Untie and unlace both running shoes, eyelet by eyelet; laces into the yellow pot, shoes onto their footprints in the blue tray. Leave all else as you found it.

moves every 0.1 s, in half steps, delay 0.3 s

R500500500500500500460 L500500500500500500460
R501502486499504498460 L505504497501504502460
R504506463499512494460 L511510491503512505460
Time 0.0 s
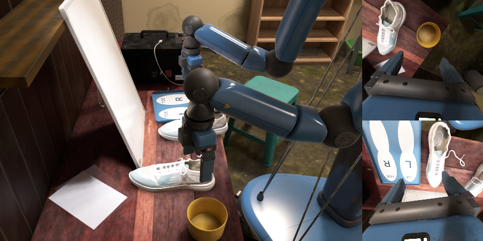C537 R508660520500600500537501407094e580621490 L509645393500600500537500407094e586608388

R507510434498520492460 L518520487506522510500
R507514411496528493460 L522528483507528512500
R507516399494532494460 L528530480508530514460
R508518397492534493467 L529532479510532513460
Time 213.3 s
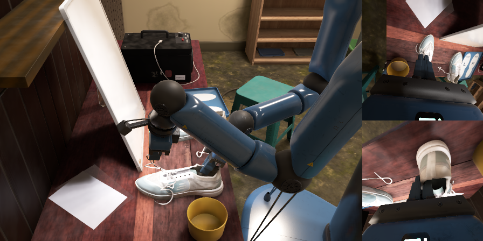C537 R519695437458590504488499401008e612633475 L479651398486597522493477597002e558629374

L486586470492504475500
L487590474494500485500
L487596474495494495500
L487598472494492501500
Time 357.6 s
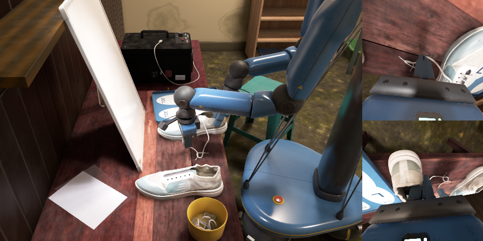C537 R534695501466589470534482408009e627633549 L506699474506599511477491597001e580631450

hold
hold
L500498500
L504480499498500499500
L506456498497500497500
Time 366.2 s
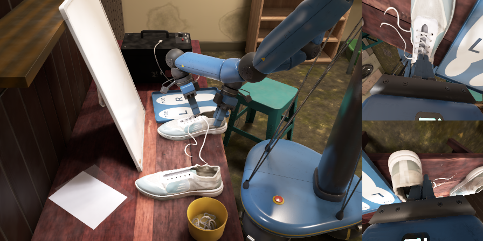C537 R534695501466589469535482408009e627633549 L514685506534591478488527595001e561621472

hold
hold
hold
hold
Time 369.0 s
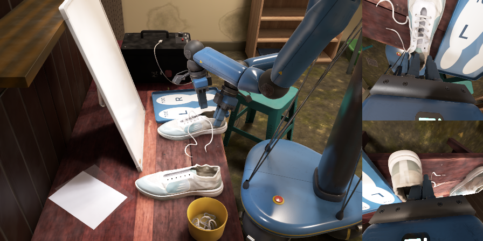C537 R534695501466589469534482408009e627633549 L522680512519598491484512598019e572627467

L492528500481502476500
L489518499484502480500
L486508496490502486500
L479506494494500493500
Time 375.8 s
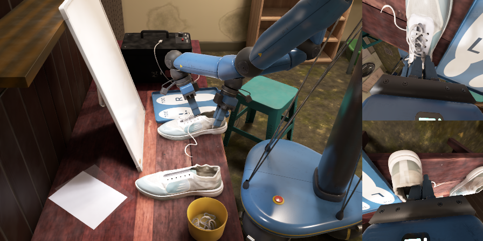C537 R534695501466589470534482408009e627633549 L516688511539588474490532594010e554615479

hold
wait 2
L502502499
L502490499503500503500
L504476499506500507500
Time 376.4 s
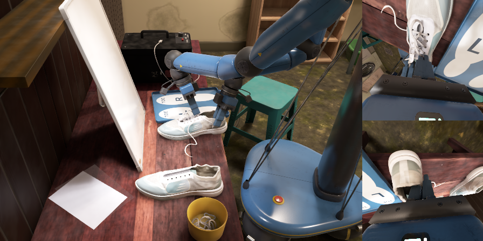C537 R534695501466589470534482408009e627633549 L516688511539588474490532594001e554615479

L502472501512500513500
L502474499519498522500
L501468498522496525500
L501458496524496524500
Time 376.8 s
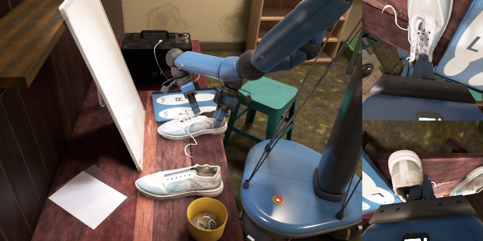C537 R534695501466589470534482408009e627633549 L516685510535591477489528595001e559619475

L500446494528494523500
L500438492529494521500
L500430492528494519500
L500424492528492519500
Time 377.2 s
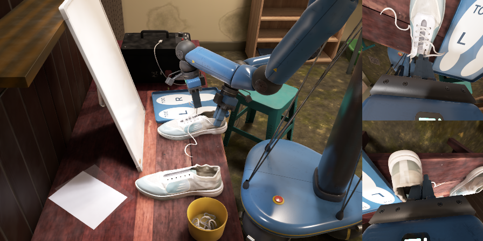C537 R534695501466589470534482408009e627633549 L516677510518598495483508598001e572627465

L500420492530492518500
L498418492532492516500
L490422501528492511500
L482432516524494505500
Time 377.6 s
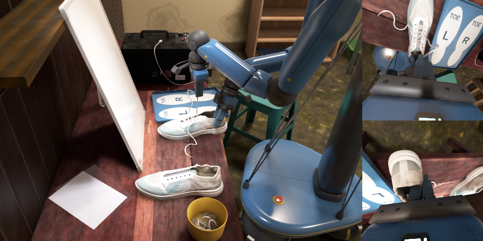C537 R534695501466589470534482408009e627633549 L517660508502598518478483596001e580631457

L469472542511500495500
L455516567497506482500
L451540575489508476500
L452546572489508476500
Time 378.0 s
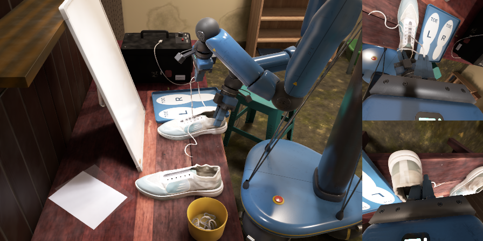C537 R534695501466589470534482408009e627633549 L514645510494593537475463589001e577630457

L457558567497504488500
L463572559506500500500
L472586546510498505500
L477594536510496505500
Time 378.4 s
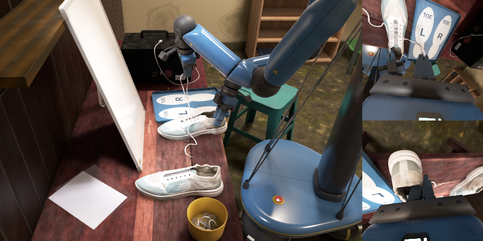C537 R534695501466589470534482408009e627633549 L503653526511594531475473593001e561622469

L482600530508496506500
L483602528509498508500
L482600524510498507500
L483594522508496506500
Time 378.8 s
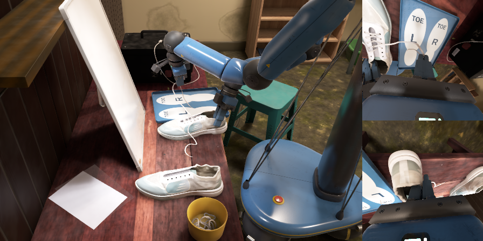C537 R534695501466589470534482408009e627633549 L497675537508592537474466590001e559621471

L489576518506496505500
L491554513505498503500
L493530506
L498510501501500502500
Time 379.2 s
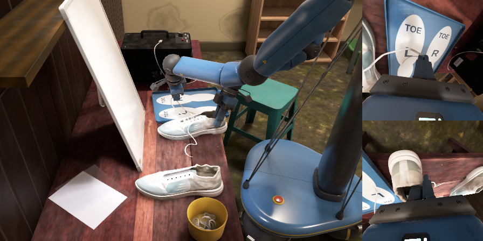C537 R534695501466589470534482408009e627633549 L493695542504590543474459588001e554617475

hold
hold
hold
L500502500500500500510
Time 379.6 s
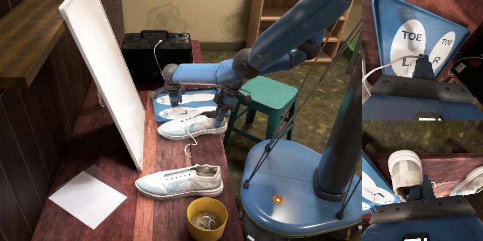C537 R534695501466589470534482408009e627633549 L493699543503590544474458587001e552615476

L500502500500500500509
hold
hold
hold
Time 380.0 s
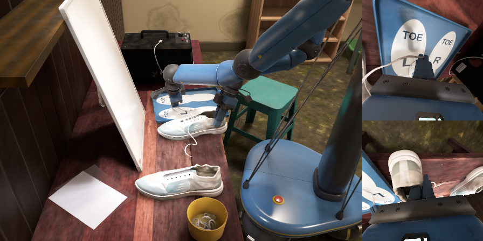C537 R534695501466589470534482408009e627633549 L493699543503590544474458587005e552615476

hold
L501490502
L503468503495502497500
L508444506493502496500
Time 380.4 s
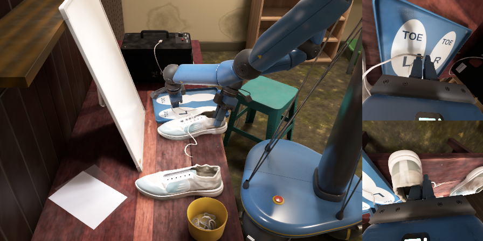C537 R534695501466589470534482408009e627633549 L493699543503590544474458587010e552615476

L511422509490502495500
L519418501483504492500
L527434480476506488500
L536462460473508485500
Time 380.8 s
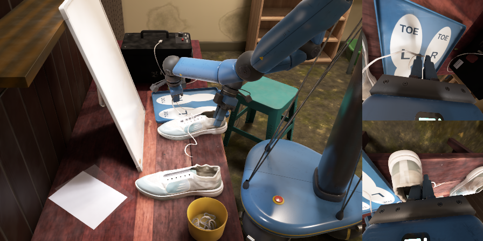C537 R534695501466589470534482408009e627633549 L495685544507592538474465590010e555617476

L539486449470508484500
L543502440468508482500
L544506437466510483500
L544506437466510483500
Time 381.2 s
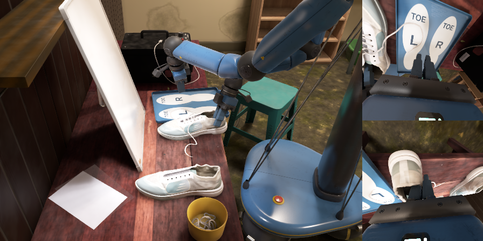C537 R534695501466589470534482408009e627633549 L503678535518597517477487596010e556617477

L544506437468508482500
L542506438472508491500
L542508438486506510500
L536516446494504514500
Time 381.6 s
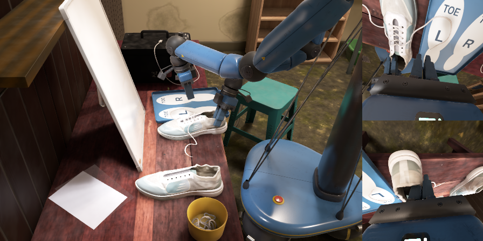C537 R534695501466589470534482408009e627633549 L512679523529595495482511598010e558618477

L520530467489504497500
L505536488482504480500
L499526498481502476500
L494516500485500484500
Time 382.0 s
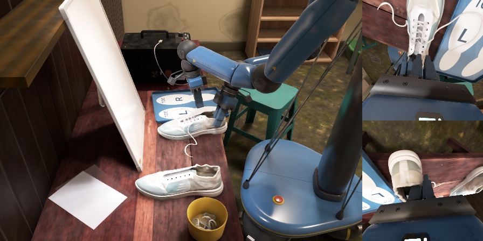C537 R534695501466589470534482408009e627633549 L519684511528594482487522597010e566624471

L482512497493500492500
L473510493
L469510492500500500500
L473510493
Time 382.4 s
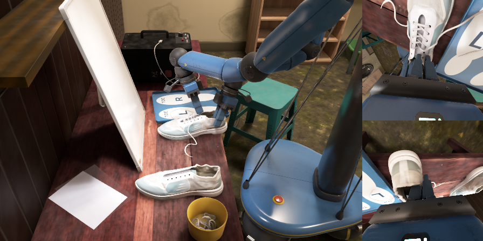C537 R534695501466589470534482408009e627633549 L517688511538589474490532594010e557617478

L486508496
L496506499
hold
hold
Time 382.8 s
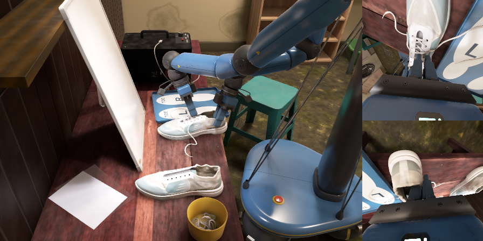C537 R534695501466589470534482408009e627633549 L512689510538589474490532594010e552613480

hold
L500504500500500500490
hold
hold
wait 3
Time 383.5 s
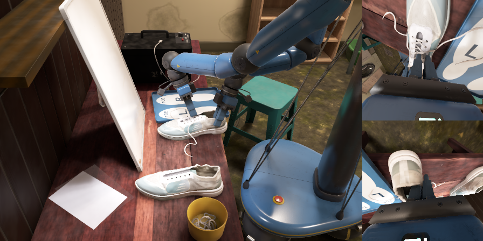C537 R534695501466589470534482408009e627633549 L512689510538589473490533594009e551613480

L500504500
L502494493
L504482486502500501500
L506482477503500503500
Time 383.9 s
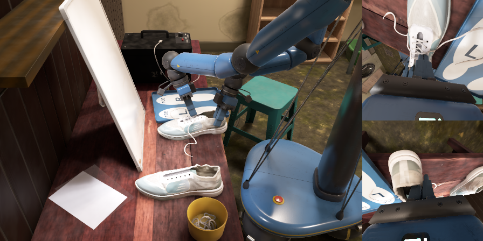C537 R534695501466589470534482408009e627633549 L512689510538589473490533594001e551613480

L507488475504500505500
L506494479504500507500
L503498489504500507500
L501500496503500503500
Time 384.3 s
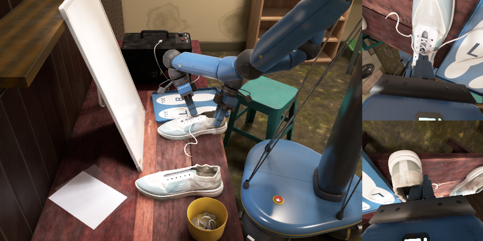C537 R534695501466589470534482408009e627633549 L513686506536590475489531595001e557618475

hold
hold
hold
hold
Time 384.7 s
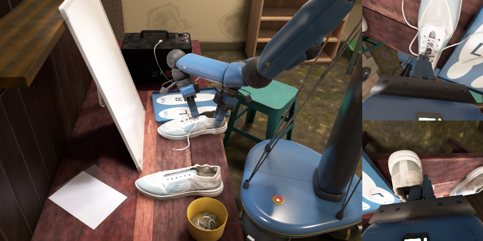C537 R534695501466589470534482408009e627633549 L514686504532592477488528595001e560621472

hold
L500500500500500500510
L500500500500500500509
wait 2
L499498498501500502500
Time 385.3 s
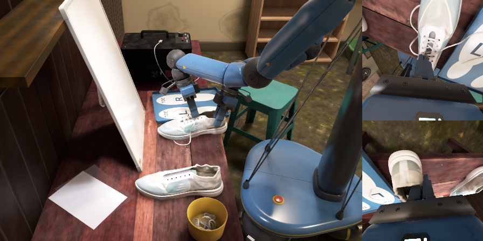C537 R534695501466589470534482408009e627633549 L514686504532592477488528595001e560621472

L500494500504500507500
L503488503510500514500
L515482516513500515500
L525482530510500512500
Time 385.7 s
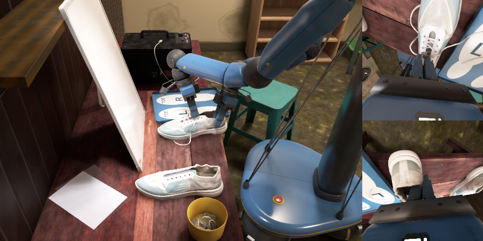C537 R534695501466589470534482408009e627633549 L514685504531592478488527596009e562622471

L523500535499500498500
L515522529489500482500
L507526517483500476500
L499518504484500480500
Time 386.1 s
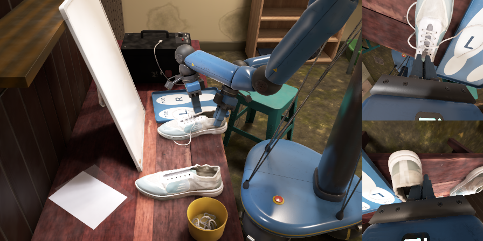C537 R534695501466589470534482408009e627633549 L518682508522596485486519597009e567625470

L489512497490500488500
L477510492
L469510492
L469510494
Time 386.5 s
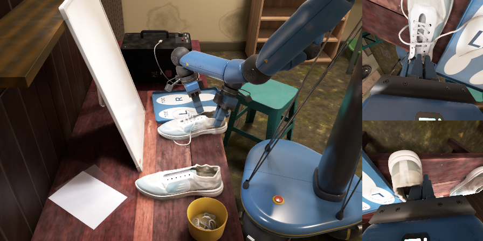C537 R534695501466589470534482408009e627633549 L518687511537589473490532594009e557617478

L480508497
L493506498
hold
hold
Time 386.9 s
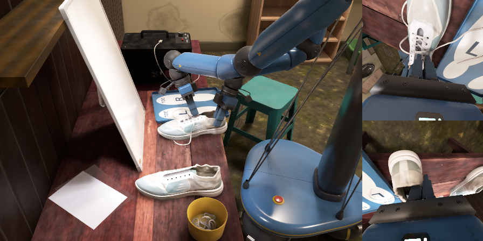C537 R534695501466589470534482408009e627633549 L513689510538589473490532594009e552613480

L499502498500500500491
hold
hold
hold
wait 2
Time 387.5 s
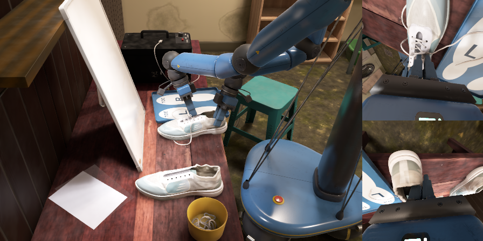C537 R534695501466589470534482408009e627633549 L512689510537589473490532594008e552613480

hold
L501492489
L498480478
L491482461
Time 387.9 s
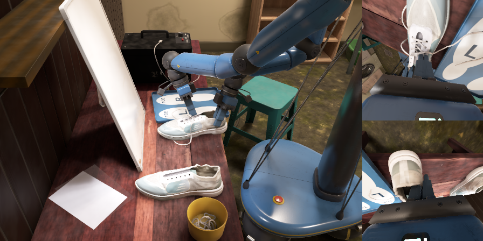C537 R534695501466589470534482408009e627633549 L512689509537589473490532594001e552613480

L485490450502500501500
L487496456504500505500
L492498471504500507500
L496498485
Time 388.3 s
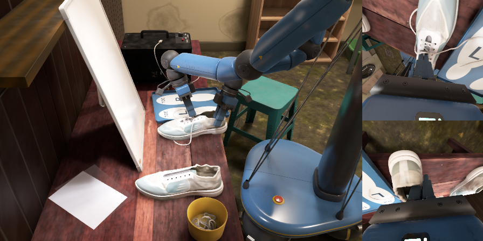C537 R534695501466589470534482408009e627633549 L510686502537589475490531594001e554617474

hold
hold
L500500500500500500518
hold
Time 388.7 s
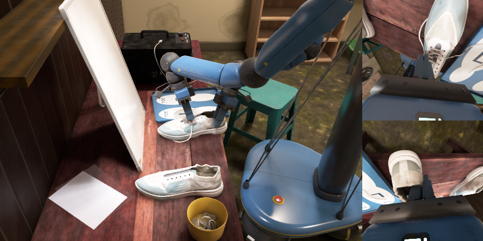C537 R534695501466589470534482408009e627633549 L509686498534591476489529595001e557620471

hold
hold
hold
hold
L500500500501500502500
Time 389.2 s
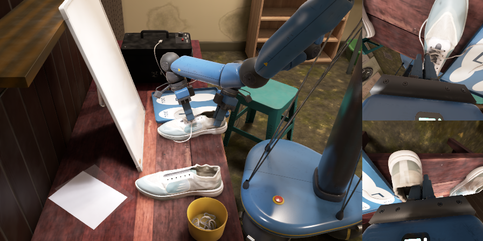C537 R534695501466589470534482408009e627633549 L509685498534591476489529595019e557620471

L500496500504502507500
L500488500508502514500
L502474501513500523500
L510466505516500527500
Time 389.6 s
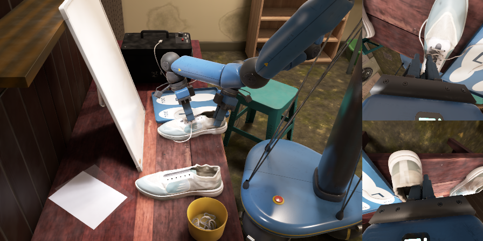C537 R534695501466589470534482408009e627633549 L509685498531592477488527595019e559621470

L528480531512500513500
L543500562504498499500
L541508563500498494500
L532506547500500492500
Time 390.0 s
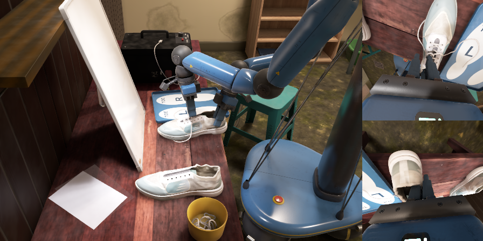C537 R534695501466589470534482408009e627633549 L512680501517598487485515598019e569627465

L517504524
hold
L501500502
hold
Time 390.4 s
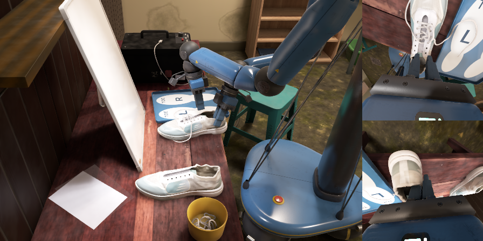C537 R534695501466589470534482408009e627633549 L519681511521597487485517598019e569626469

hold
hold
L498508499496500495491
L498518499491500490500
L498522501487500485500
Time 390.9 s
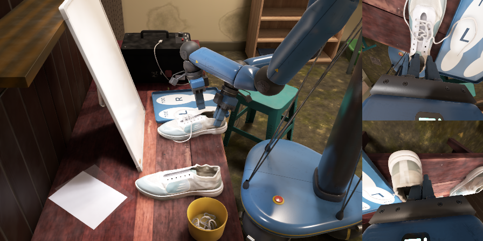C537 R534695501466589470534482408009e627633549 L520681511521597487485516598019e569626469

L498522501484500482500
L496518499487500483500
L491512498490500486500
L482508497
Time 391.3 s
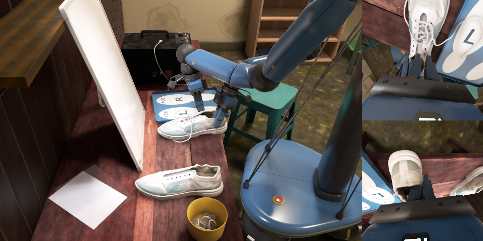C537 R534695501466589470534482408009e627633549 L519686511532592478488527596009e562621475

L476508495
L473508493
L476508495
L484508496
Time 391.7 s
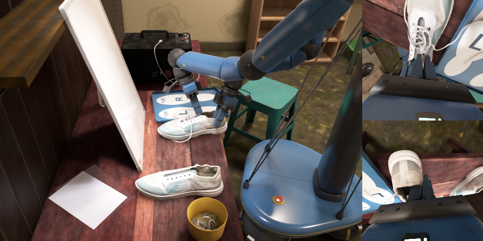C537 R534695501466589470534482408009e627633549 L516688511538589474490532594009e555616479

hold
L499502498
hold
hold
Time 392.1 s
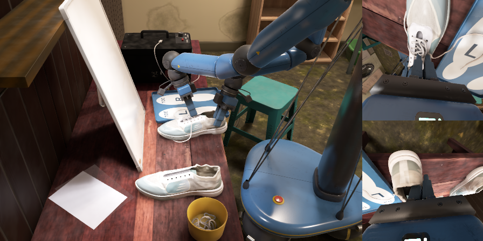C537 R534695501466589470534482408009e627633549 L512689510538589474490532594009e552613480

L500502500500500500495
hold
L500502500499500498495
hold
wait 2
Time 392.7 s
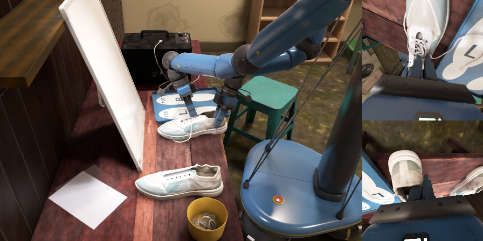C537 R534695501466589470534482408009e627633549 L512689510537589474490532594009e551613480

hold
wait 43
L500494494502500501500
L502474485503500503500
L500466479507500510500
